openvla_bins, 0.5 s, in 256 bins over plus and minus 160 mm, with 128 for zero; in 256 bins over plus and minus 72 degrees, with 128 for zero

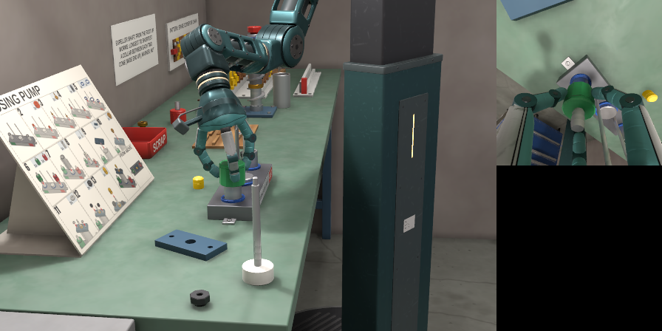R -31 7 1294, 19 92 35, -19 -32 93, 44, tips 0 -30 152, 26 15 152, -26 15 152. Base. Camera 477, -3 -96 -29

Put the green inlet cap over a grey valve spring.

128 146 134 128 128 128 50 128 129 127 128 127 128 128 128 128 128 128 128
